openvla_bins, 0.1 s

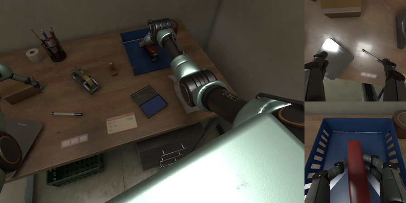R -22 -309 882, -25 -6 97, 92 -34 22, 30, tips 0 -24 145, 12 25 146, -12 22 146. L -493 -26 597, 0 55 84, 88 -39 26, 126, tips 0 75 145, 12 -74 147, -12 -74 147. Camera 647, 0 -55 -84

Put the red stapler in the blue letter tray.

127 130 132 128 128 128 31 128 128 128 128 128 128 128 128 128 128 128 128 128 128 128 255 128 128 128 128 128 128 128 128 128
